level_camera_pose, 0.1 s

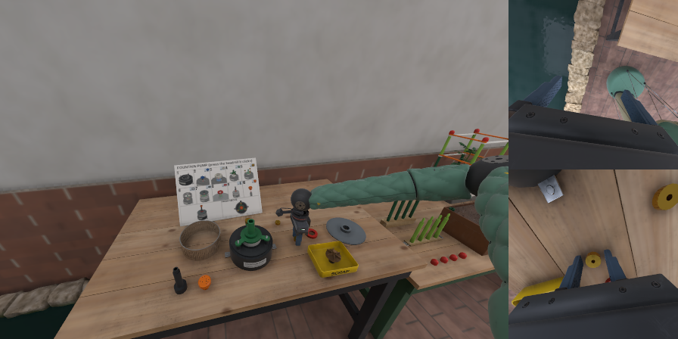R 190 625 581, 0 100 -1, -5 1 100, 40. L -633 298 106, 0 100 0, 98 0 21, 110. Base. Camera 640, 0 44 90, 100 0 0
R548656395500600499495501600040 L342575276500600500598500521110 B500500500

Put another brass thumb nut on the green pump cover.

R548656395499600499495501600000
